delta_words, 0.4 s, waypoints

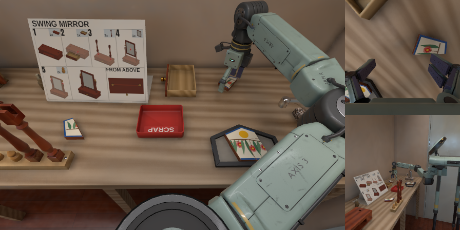R 225 411 531, -1 100 -1, 63 1 77, 120. Base. Head 0 49. Camera 476, 0 75 66, 100 0 0

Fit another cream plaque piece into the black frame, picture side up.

R right 34 down 1 away 77 ccw 12 B500500500
